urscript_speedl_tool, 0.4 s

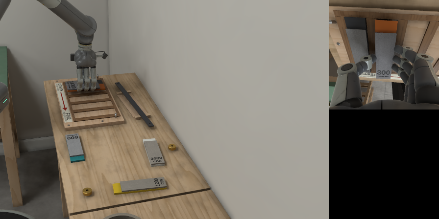R -336 855 1815, -6 100 2, 31 4 -95, 44, tips 0 -33 175, 30 34 178, 0 34 178, -30 34 178. Base. Camera 911, 2 47 88, 100 -4 0

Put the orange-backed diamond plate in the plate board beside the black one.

speedl(in_tool([0.004, 0.003, 0.015, 0.00, 0.00, 0.00]), a=5)
rq_move(206)
set_thumb([0.000, 0.000, 0.000])
set_index([0.000, 0.000, 0.000])
set_middle([0.000, 0.000, 0.000])
set_ring([0.000, 0.000, 0.000])
set_base([0.000, 0.000, 0.000])
